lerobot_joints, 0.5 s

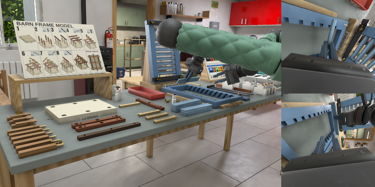R joints 105 24 -108 135 -150 98 23, 648 34 142, 91 1 -42, 42 1 91, 24. L joints 106 34 -106 107 70 -72 -11, 845 65 117, 51 1 -86, 86 1 51, 7. Torso joints 537. Base. Camera -177 1186 364, 78 -58 -23, -59 -80 3
{"right_j1.pos": 104.8, "right_j2.pos": 24.4, "right_j3.pos": -107.8, "right_j4.pos": 135.0, "right_j5.pos": -149.6, "right_j6.pos": 97.8, "right_j7.pos": 23.4, "right_grip.pos": 22, "left_j1.pos": 105.7, "left_j2.pos": 33.7, "left_j3.pos": -105.7, "left_j4.pos": 106.5, "left_j5.pos": 69.6, "left_j6.pos": -71.6, "left_j7.pos": -11.3, "left_grip.pos": 6, "t1.pos": 537.1, "forward.pos": 0.0, "left.pos": 0.0, "turn_left.pos": 0.0}

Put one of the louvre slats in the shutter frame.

{"right_j1.pos": 104.8, "right_j2.pos": 24.3, "right_j3.pos": -107.8, "right_j4.pos": 135.0, "right_j5.pos": -149.6, "right_j6.pos": 97.9, "right_j7.pos": 23.5, "right_grip.pos": 22, "left_j1.pos": 102.3, "left_j2.pos": 29.3, "left_j3.pos": -107.1, "left_j4.pos": 100.6, "left_j5.pos": 62.8, "left_j6.pos": -67.9, "left_j7.pos": -9.3, "left_grip.pos": 0, "t1.pos": 537.2, "forward.pos": -0.1, "left.pos": 0.0, "turn_left.pos": 0.0}
